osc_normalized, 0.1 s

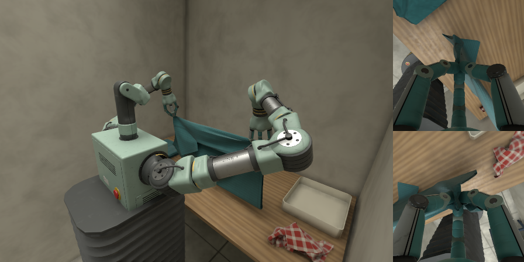R 467 -315 1199, 28 0 -96, -83 -50 -24, 3, tips 0 -12 144, 8 3 142, -8 4 143. L 469 292 1199, 27 0 -96, 96 -1 27, 0, tips 0 9 144, 5 -3 141, -5 -1 141. Base. Camera -254 -624 1531, 67 65 -36, 70 -71 2

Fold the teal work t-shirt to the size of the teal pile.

[-0.019, 0.000, 0.070, 0.001, -0.028, 0.000, 0.79, 0.000, 0.000, 0.000, 0.000, 0.000, 0.000, 0.000, 0.000, 0.000, -0.018, 0.000, 0.072, 0.000, -0.033, -0.001, 0.76, 0.000, 0.000, 0.000, 0.000, 0.000, 0.000, 0.000, 0.000, 0.000, 0.000, 0.000, 0.000]
